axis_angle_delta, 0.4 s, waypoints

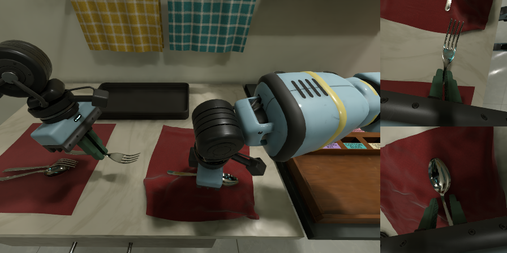R 437 -46 821, 17 -3 -98, -97 15 -18, 24. L 455 214 891, -3 -20 -98, -99 14 0, 6. Base. Head 0 45. Camera 227 0 1206, 71 0 -71, 0 -100 0

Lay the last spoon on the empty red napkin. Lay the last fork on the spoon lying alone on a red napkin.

right position: -0.4 0.0 2.5
left position: 0.0 0.0 0.0; gripper: 0.0
base: 0.0 0.0 0.0
